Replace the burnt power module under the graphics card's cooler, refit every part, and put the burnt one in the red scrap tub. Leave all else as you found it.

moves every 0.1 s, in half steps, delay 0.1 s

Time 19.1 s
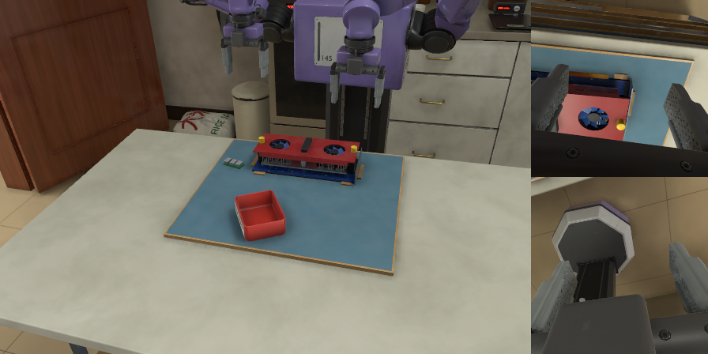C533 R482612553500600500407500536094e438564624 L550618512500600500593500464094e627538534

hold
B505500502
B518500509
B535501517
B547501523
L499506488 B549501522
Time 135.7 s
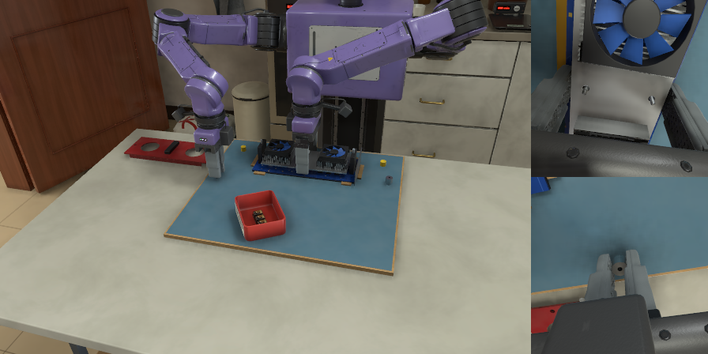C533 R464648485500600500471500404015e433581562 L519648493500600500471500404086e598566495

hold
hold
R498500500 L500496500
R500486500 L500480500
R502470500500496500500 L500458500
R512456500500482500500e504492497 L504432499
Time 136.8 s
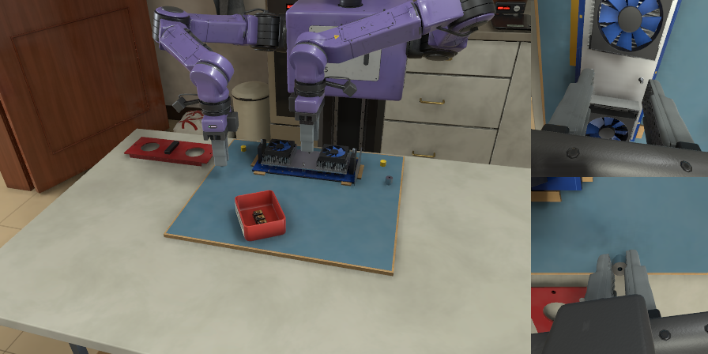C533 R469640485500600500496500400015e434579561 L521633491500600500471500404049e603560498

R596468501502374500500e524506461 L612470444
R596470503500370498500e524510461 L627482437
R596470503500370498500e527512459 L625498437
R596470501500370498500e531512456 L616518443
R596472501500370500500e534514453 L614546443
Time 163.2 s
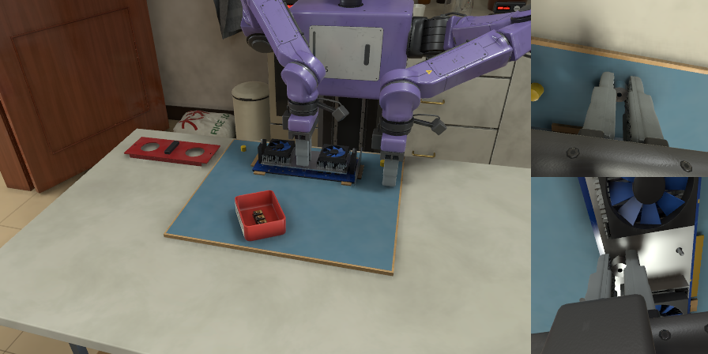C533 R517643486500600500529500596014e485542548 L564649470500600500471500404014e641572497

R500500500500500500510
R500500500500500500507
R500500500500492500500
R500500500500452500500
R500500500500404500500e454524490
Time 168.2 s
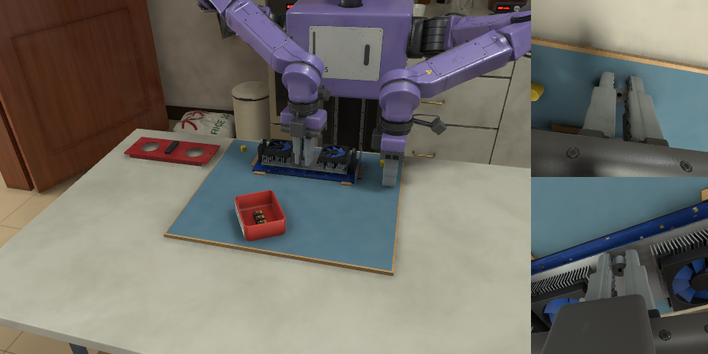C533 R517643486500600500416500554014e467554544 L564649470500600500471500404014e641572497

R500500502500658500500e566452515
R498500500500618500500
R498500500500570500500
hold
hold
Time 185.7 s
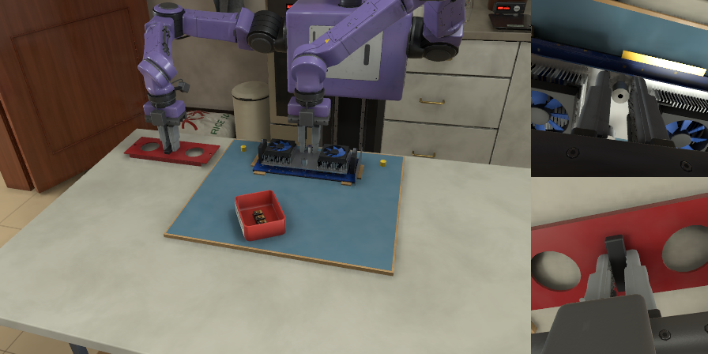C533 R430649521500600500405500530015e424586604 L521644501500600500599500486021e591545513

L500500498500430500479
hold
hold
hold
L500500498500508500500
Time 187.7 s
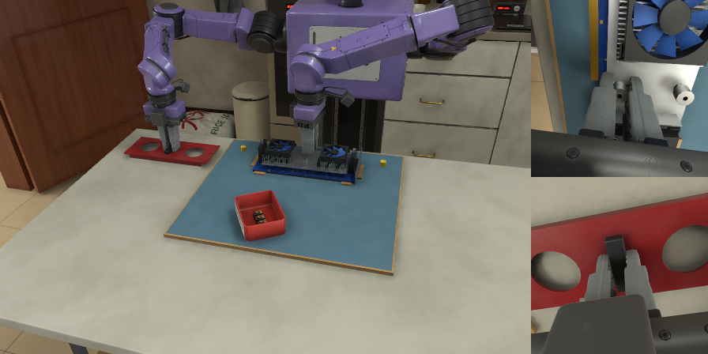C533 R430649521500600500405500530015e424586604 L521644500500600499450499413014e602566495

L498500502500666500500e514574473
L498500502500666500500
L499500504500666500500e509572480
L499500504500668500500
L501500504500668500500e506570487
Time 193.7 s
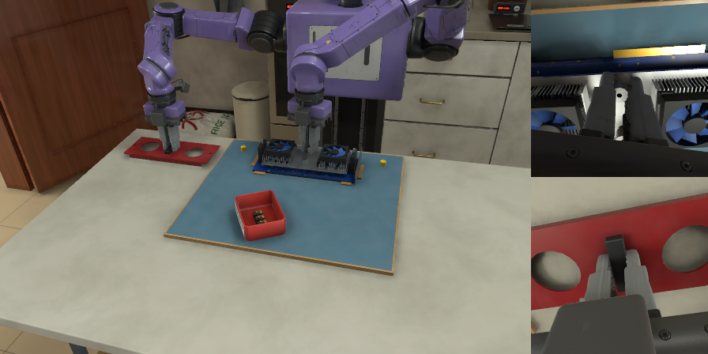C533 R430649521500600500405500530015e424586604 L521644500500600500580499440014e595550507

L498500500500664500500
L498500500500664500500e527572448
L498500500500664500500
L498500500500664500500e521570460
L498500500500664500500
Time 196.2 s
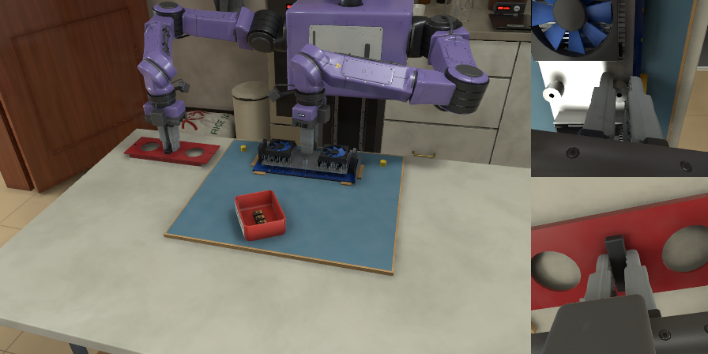C533 R430649521500600500405500530015e424585604 L521644500499600500547500588014e603602488

L502500500500500500510
L502500500500500500507
hold
L500500500
L500500500500492500500
L498500500500454500500e498482498
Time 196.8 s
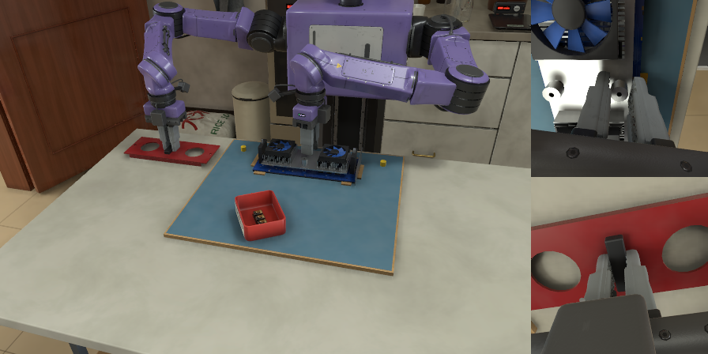C533 R430649521500600500405500530015e424585604 L521644500499600500547500588021e604602488

L500500500500406500500e504466497
L500500500500368500500
L500500500500346500500e508440499
L500500500500340500500
L500500500500338500500e505438503
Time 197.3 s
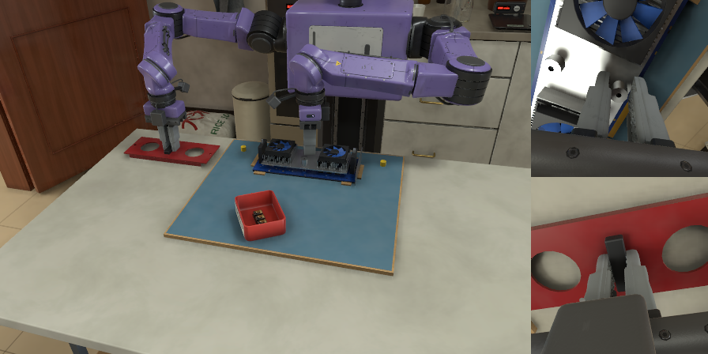C533 R430649521500600500405500530015e424586604 L521644500499600500495500600021e604596488

L500498500502336500500
L500498500502336502500e501442506
L500498500500336502500
L502500500500336500500e498442511
L502500500500336500500
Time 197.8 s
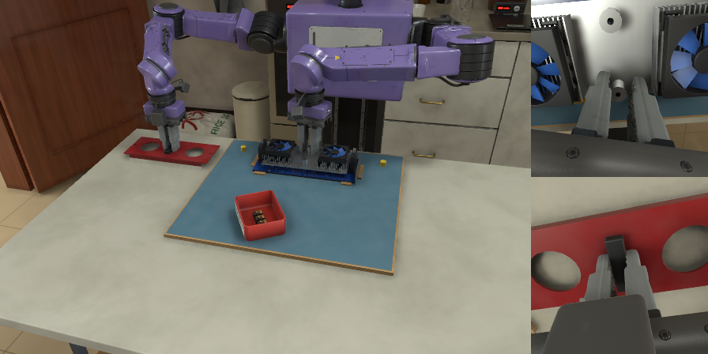C533 R430649521500600500405500530015e424586604 L521644500499600500410499544021e604584489

L500500500502336500500
L500498500500336500500e492434522
L500498500500336500500
L500500500500336500500e488438526
L500500500500336500500
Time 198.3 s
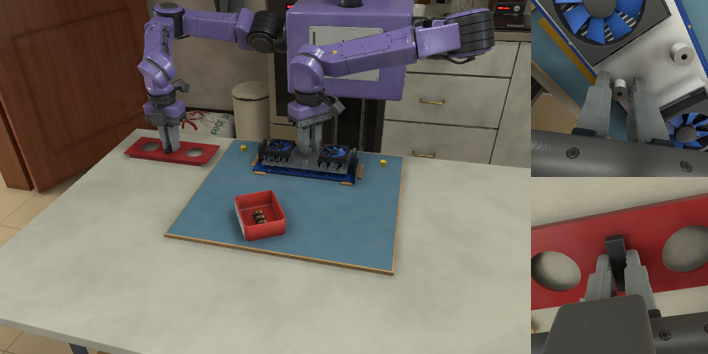C533 R430649521500600500405500530015e424586604 L521644501500600499418499443021e603571492

L500500498500336500500e484436533
L500498498500336502500
L502498500502336502500e481438540
L502498500502338502500
L500500500502338500500e472440550
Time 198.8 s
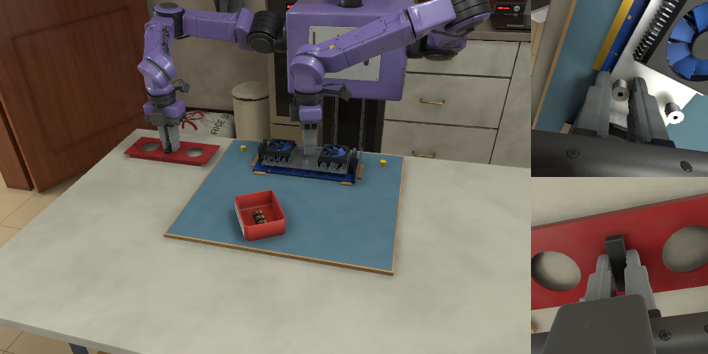C533 R430649521500600500405500530015e424586604 L521644500500600499510499400021e599559499

L500500500500336500500
L500500500500336500500e465444557
L500498500500336500500
L500498500500336500500
L500498498500344500500e462458564
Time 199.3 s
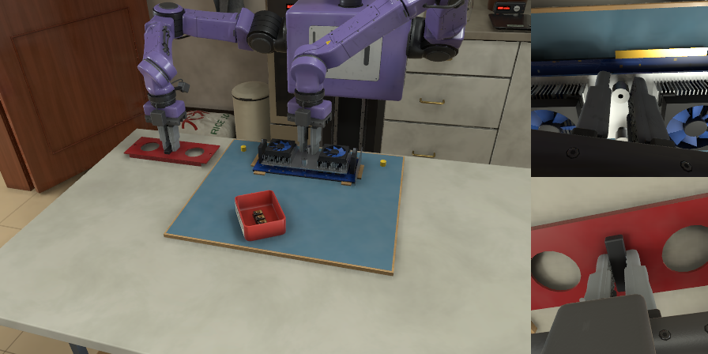C533 R430649521500600500405500530015e424586604 L521644501500600500592500460021e594548509

L500500498500384500500
L500500498500430502479
hold
hold
L500500498500498500500
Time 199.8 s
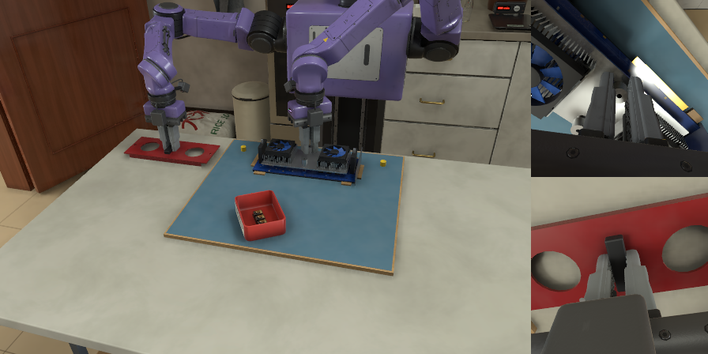C533 R430649521500600500405500530015e424586604 L521644501500600500595500530014e589542518

L500500498500508500500
L500500500500548500500
L500500500500596500500
L500500500500636500500e534538441
L500500500500656500500
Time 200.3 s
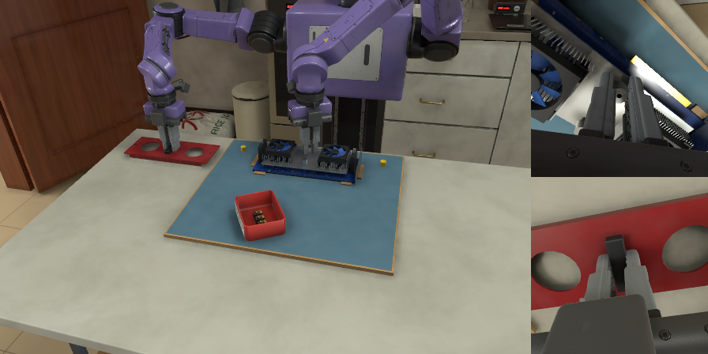C533 R430649521500600500405500530015e424586604 L521644501500600500599500515014e590543516

L500500498500664500500e540556430
L500500498500666500500
L498500498500666500500e536566437
L498500498500666500500
L498500500500666500500e529570446
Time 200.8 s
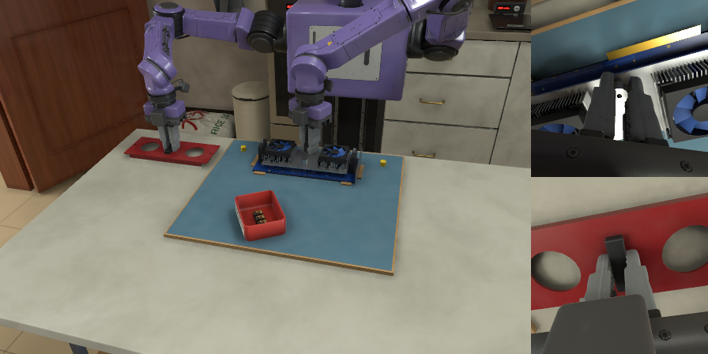C533 R430649521500600500405500530015e424586604 L521644500500600500564500423014e597552504

L498500500500666500500
L498500500500666500500e525572455
L498500500500668500500
L498500500500668500500e518574464
L498500502500668500500
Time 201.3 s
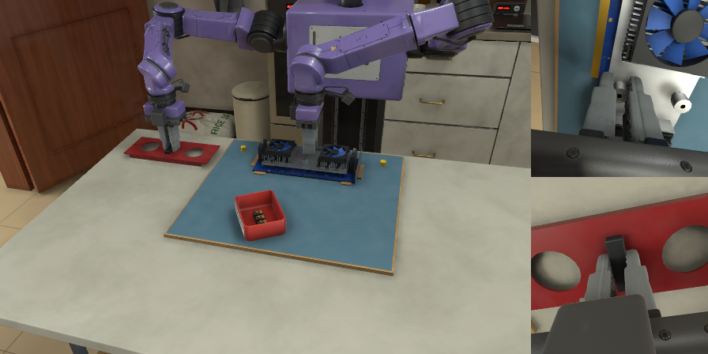C533 R430649521500600500405500530015e424585604 L521644500500600499463499407014e601565495

L498500502500666500500e514572473
L498500502500666500500
L498500502500666500500e511570480
L498500502500666500500
L498500502500668500500e503574485
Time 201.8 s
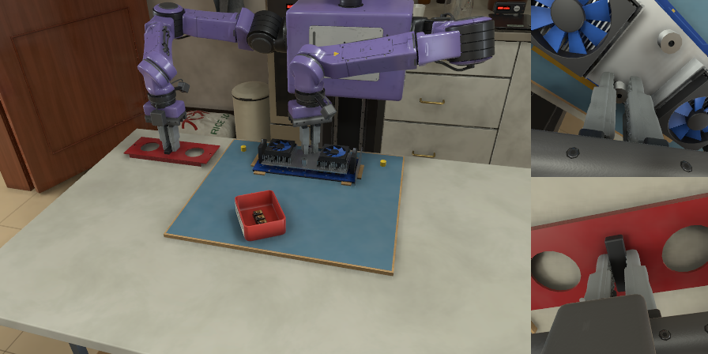C533 R430649521500600500405500530015e424586604 L521644500500600499401500489014e604577490

L501500504500668500500
L501500504500668500500e503570491
L501500504500668500500e501568494
L500500502500666500500e497568494
L502500502500660500500
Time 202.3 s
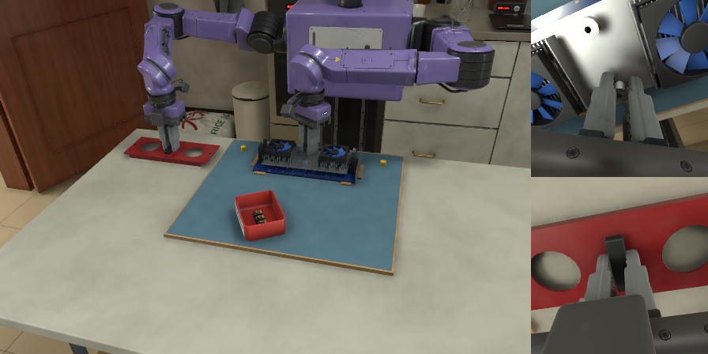C533 R430649521500600500405500530015e424586604 L521644500499600499443500582014e604590488

L502500502500620500500e498550500
hold
hold
hold
L500500500500506498500
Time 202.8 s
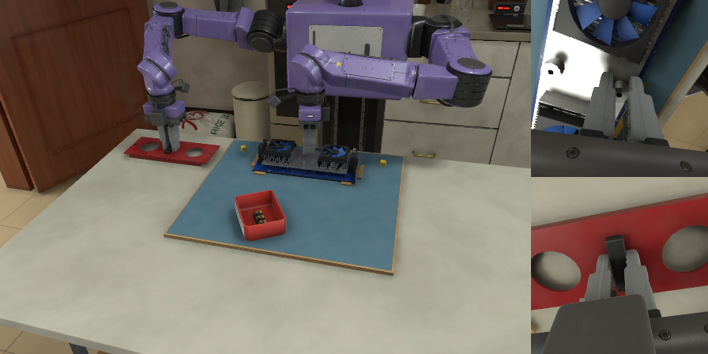C533 R430649521500600500405500530015e424585604 L521644500499600500511500599014e604598488

hold
hold
hold
L500500500500502500512
hold
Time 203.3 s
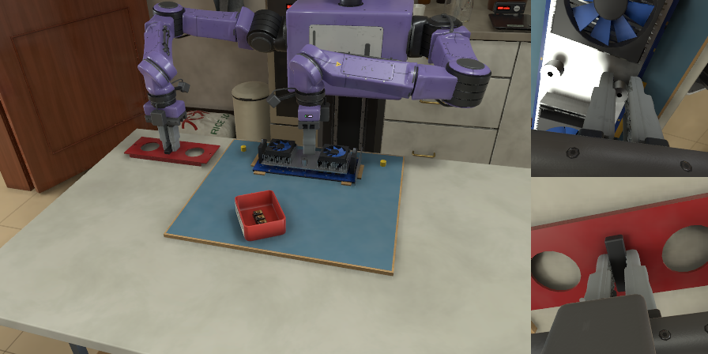C533 R430649521500600500405500530015e424585604 L521644500499600500513500599014e604598488

hold
hold
L500496500
L500480502
L502460502
L504444501500494500500
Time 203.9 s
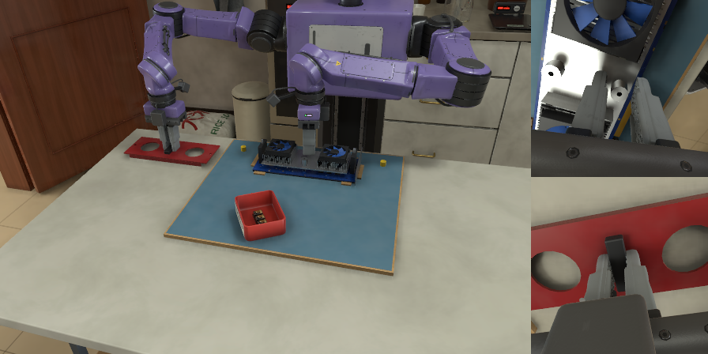C533 R430649521500600500405500530015e424585604 L521643500499600500514500599026e604598488

R500496500 L508436499500486500500
R500484500 L515440495500470500500e514450502
R504468497 L525448494500452500504e527450501
R521450492 L537462491500430500500e537454502
R542436486 L547472490502410500500
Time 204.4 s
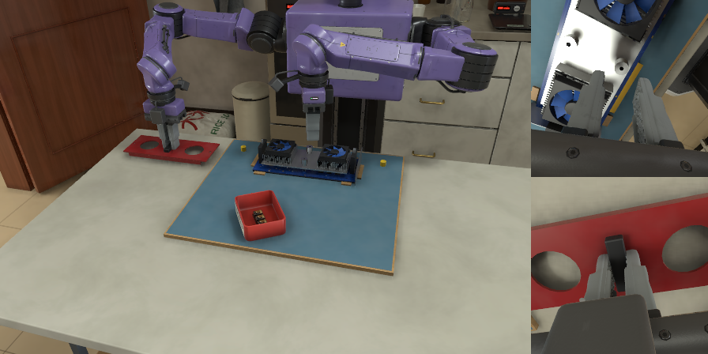C533 R430647521500600500405500530015e424586604 L523632500499600500498500600030e605590488

R577426476 L559484488502390500500
R604422467 L566492484502376500500e571446510
R625426462 L572496483500366500500e576446515
R635436460 L574498483500360500500e576450519
R639450459 L574498483500358500500e577450523
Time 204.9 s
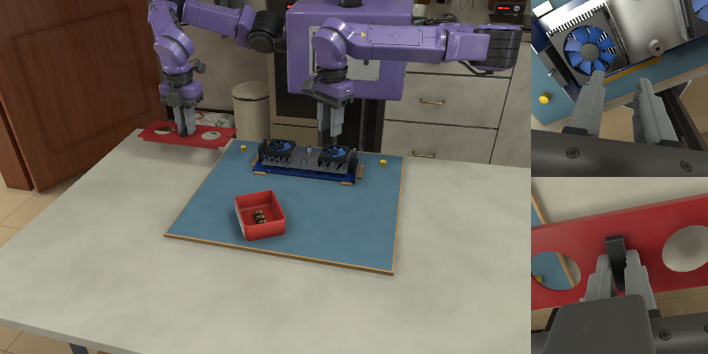C533 R446634515500600500405500530015e426574598 L534630497499600500431500573030e617580489

R641460459e545420419 L574498485502356500500e576452527
R643472457e550428414 L572500483502358500500e572454530
R644484454e557436409 L572500483502358500500e571458532
R652496453e565440399 L570506484500364500500e565464533
R662504449e576446391 L567512486500372500500e560472532
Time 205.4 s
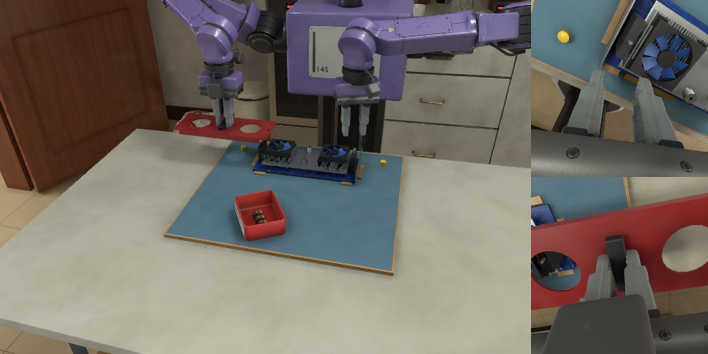C533 R472627507499600501405499530015e435558583 L548630494499600500401499489030e631571494

R669508448e588454387 L563522487500380500500e554480529
R671512447e598464385 L561532487502384500500e549488526
R669514448e604474390 L556546486502388500500e545498523
R662514451500498498500e606484400 L555554488502394500500e542504519
R635512460e591494419 L545554490500412500500
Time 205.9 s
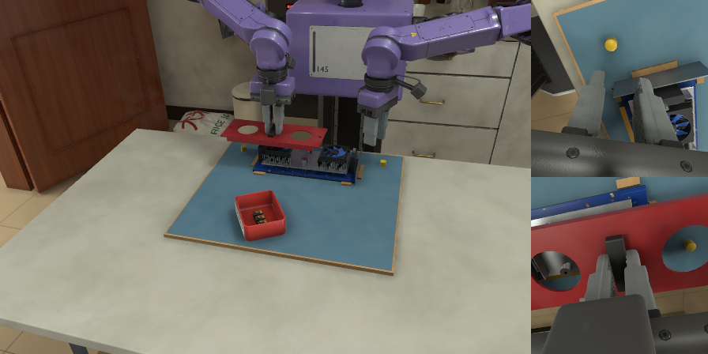C533 R503629498499600501405499530015e451549562 L560635491499600500437499422030e642567500

R602508470e569498441 L535546494500432500500
R562504481e541500466 L522530496500458500500
R531502490498500498500e521502482
L502506500
hold
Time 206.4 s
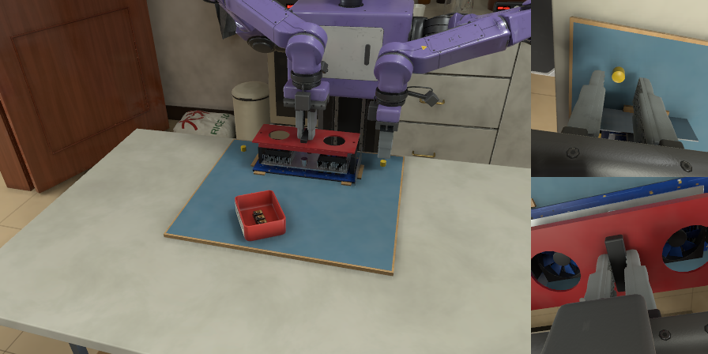C533 R519630493500600501404500530015e464548551 L565642490499600500470500405030e647568502

hold
R500508500
R500518500 L500504500
R500526500 L500520502
R500528500 L500538502
R500526500 L500548502
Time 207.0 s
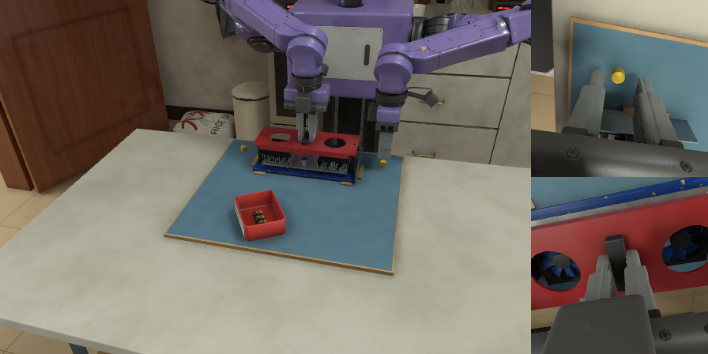C533 R519632493500600500405500530015e465549550 L565643490499600500470500405030e647569501

R500524500 L500546500
L500534500
hold
hold
hold
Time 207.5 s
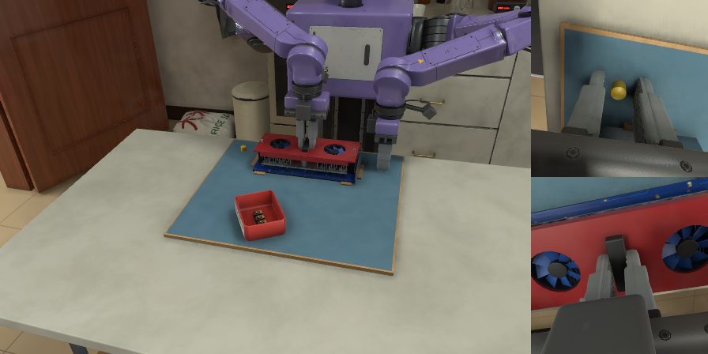C533 R519636493500600500404500529015e465550549 L565650490499600500470500405030e646571500

hold
L500500500500500500470
hold
hold
R500500500
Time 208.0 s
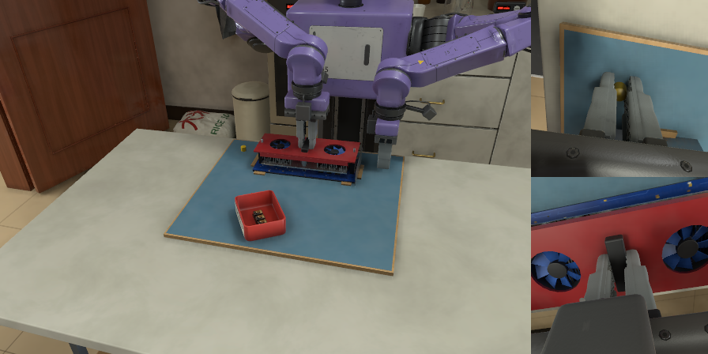C533 R519636493500600500404500529015e465550549 L565650490499600500470500405013e646571500

hold
hold
R500500500500500500512
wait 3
R500492500 L500492500
R500476502 L500478500
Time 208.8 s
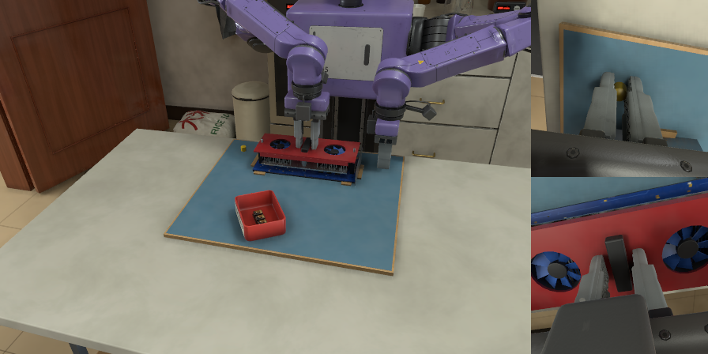C533 R519636493500600500404500529027e465550549 L565650490499600500470500405013e646571500

R494458503500494500500 L492456499
R489444508500488500500e484488523 L479432496e487472506
R476446514500474500503e468496528 L462412491e468462502
R461460523500458500500e453508531 L440402484e449456497
R441478533500438500500e433520536 L427408478
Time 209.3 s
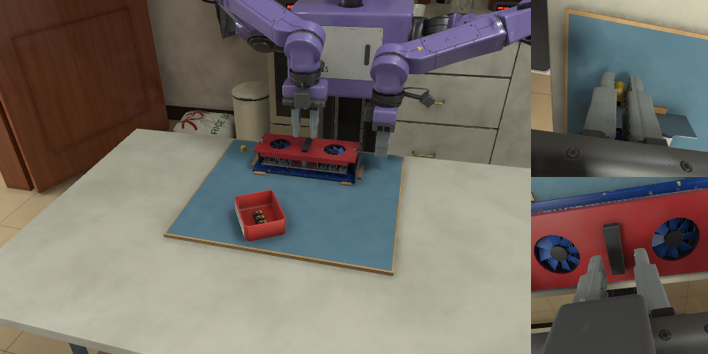C533 R517628494500600500403500522030e463548552 L562640489499600500470500405013e644568501

R424490542500418500500e415534546 L419426478
R411496550500402500500e404546556 L423448479500500500500
R404500554500394500500e402556564 L434472481
R402502556500392502500e405562570 L451488486
R404504556500392502500e411566573 L470498491
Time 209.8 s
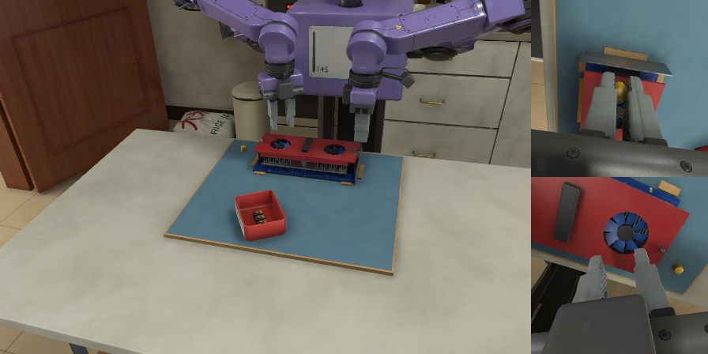C533 R503626502501600500405500468030e448554561 L549629485500600500470500405013e632561499

R412512552500400502500e423568568
R421526546502410502500
R428548541502418502500
R430570541502422502500
R437578535500430500500
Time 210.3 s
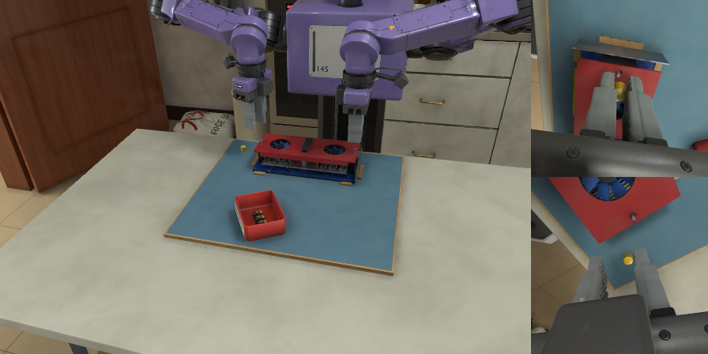C533 R487631511500600500442500419030e433567574 L546628485500600500470500405013e628560498

R448570529500444500500
R465550520500462500500
R482528511500478502500
hold
hold
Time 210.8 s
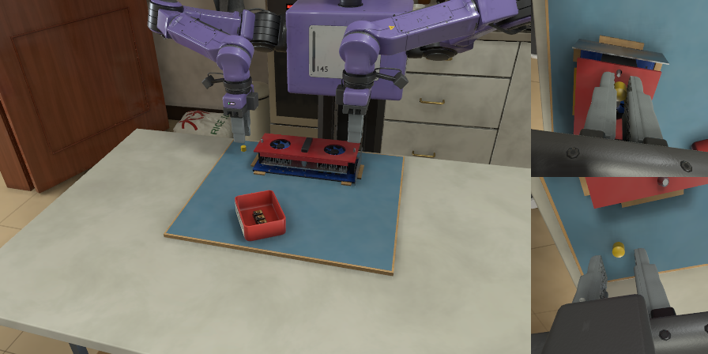C533 R479641516500600500469500405030e427577581 L546629485500600500470500405013e628560498

hold
hold
R500518502 L502514502
R500536502 L502528502
R500550502e493526497 L502538502
R500548502e495526495 L502538502
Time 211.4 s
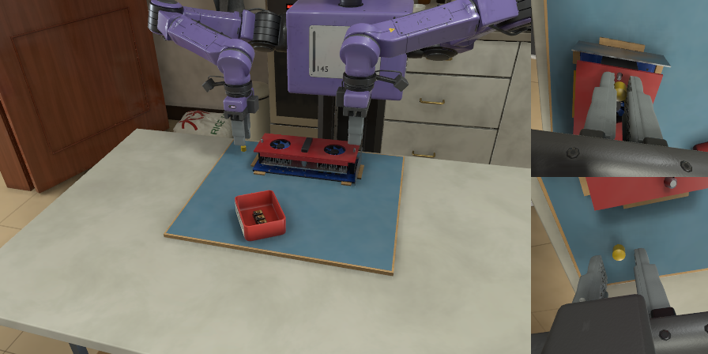C533 R479644516500600500470500405030e427578581 L546631485500600500470500405013e628561498

R500534500e496516499 L500534500
Re498510498 L500528500
hold
hold
L500504502
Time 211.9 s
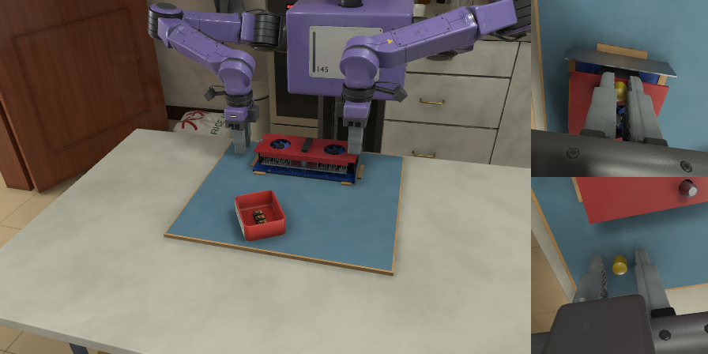C533 R479650516500600500470500405030e426581580 L546636485500600500470500405013e628563497

R500500500500500498470
hold
R500500500
hold
hold
hold
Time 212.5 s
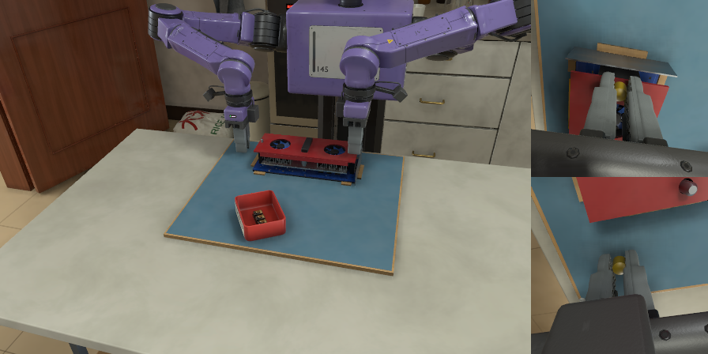C533 R478650516500600500470500405013e426581581 L546636485500600500470499405013e628563497

R500484500 L500504500502500500512
R502468498
R508442490 L500502500
R519424478
R534410463
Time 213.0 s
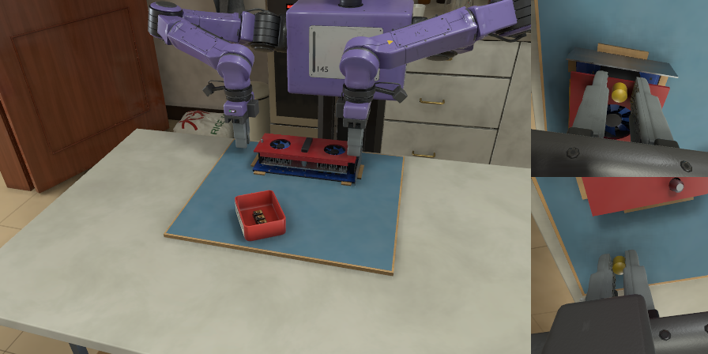C533 R479645516501600500470500405013e426580581 L546636485500600500470500405025e628563496

R546408449 L500500500
R555418442 L500490500
R558436439 L500480500
R553460446 L500468500
R545480454e535480445 L500464500
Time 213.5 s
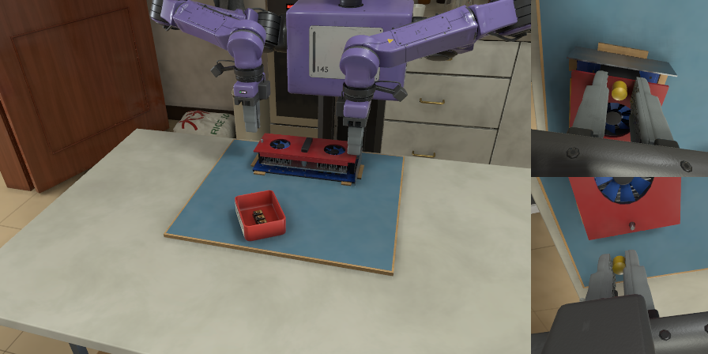C533 R487630506500600500470500405013e433569572 L546635485500600500470500405025e628563497

R529492470e522494464 L500472500
L500482500
hold
hold
hold
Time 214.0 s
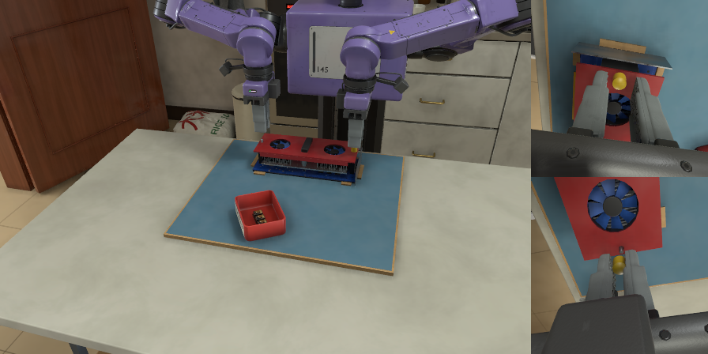C533 R492628502500600500470500405013e437567565 L546631485500600500470500405025e628561498

L500500500500500500475
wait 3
R500500500
hold
hold
R498514498
R497526496
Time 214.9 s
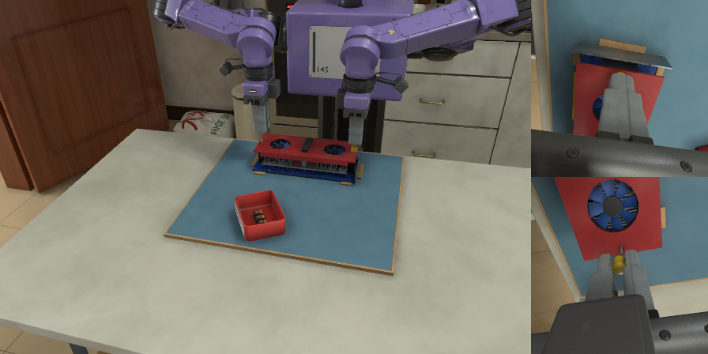C533 R492628501500600500470500405013e437567565 L546631485500600500470500405000e628561498

R497536496
R498536498
R500534500
R500528500
R500520500
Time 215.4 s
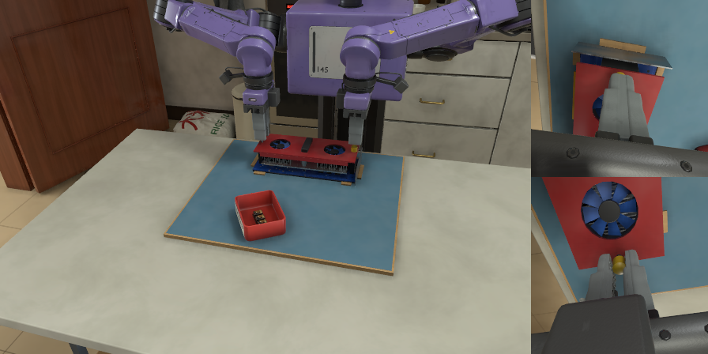C533 R492633501500600500470500404013e437569564 L546631485500600500470500405000e628561498

hold
hold
hold
R500504500500500500512 L500508498
L500516498
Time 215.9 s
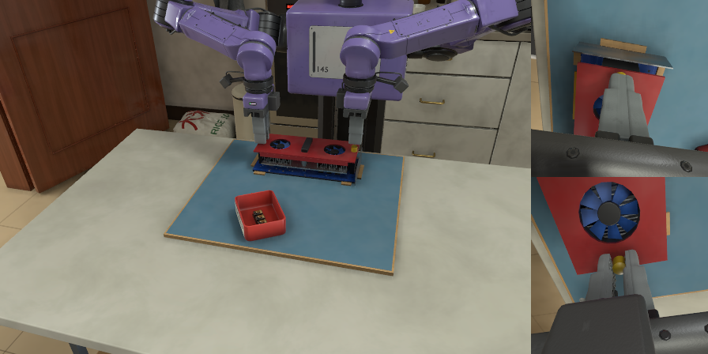C533 R492635501500600500470500405013e436569563 L546631485500600500470500405000e628561498

L500526500
L500528502
L500530502
L502536502e498518490
R500492498 L502538500e498518490
